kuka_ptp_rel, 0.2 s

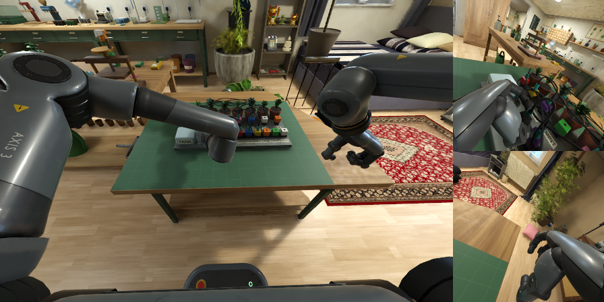R joints 135 94 -131 121 -90 106 -40, 388 -340 138, -1 0 -100, -20 -98 0, 28, tips 17 16 108, 27 77 109, 6 44 75, -13 40 67. L joints 103 37 -105 100 -140 84 14, 631 41 63, 82 -30 -49, -31 -95 6, 0, tips 13 -36 106, 25 -55 110, 6 -45 64, -14 -43 56. Torso joints 458. Base. Head -1 47. Camera 126 -4 472, 68 -2 -73, -3 -100 0

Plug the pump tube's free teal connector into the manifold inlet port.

R: PTP_REL {A1 -0.05, A2 -0.10, A3 0.00, A4 -0.10, A5 0.04, A6 -0.04, A7 -0.03}
R: GRIP(27.9)
L: PTP_REL {A1 -0.23, A2 -0.16, A3 -0.09, A4 -0.13, A5 -0.18, A6 -0.04, A7 0.16}
